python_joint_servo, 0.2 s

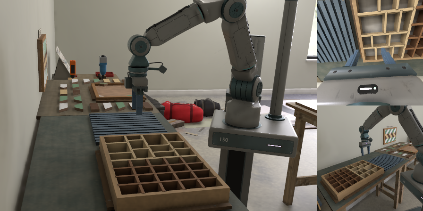R joints 21 28 -36 98 19 60 -2, 394 -378 165, 0 0 -100, 88 47 0, 66. Torso joints 487. Base. Camera 1538 -55 502, -94 -20 -26, -22 97 5
arm.servo_j([0.371, 0.490, -0.634, 1.717, 0.324, 1.045, -0.028])
arm.gripper.move(0.066)
torso.move(0.487)
base.move(0.000, 0.000, 0.000)

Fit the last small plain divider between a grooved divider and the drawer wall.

finish()
